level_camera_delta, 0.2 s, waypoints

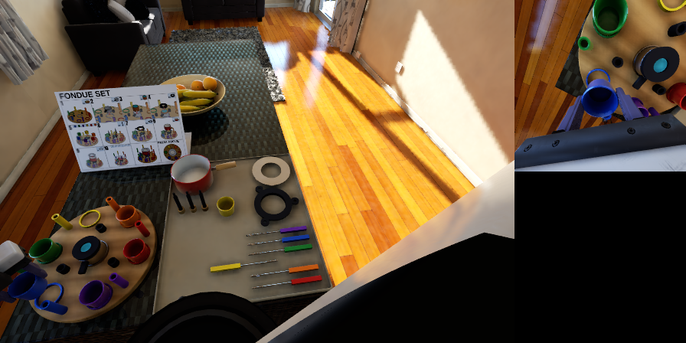R -543 588 156, 0 100 0, 61 0 79, 56. Base. Camera 1435, 0 76 65, 100 0 0

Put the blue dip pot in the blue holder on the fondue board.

R495531499500500501489 B500500500
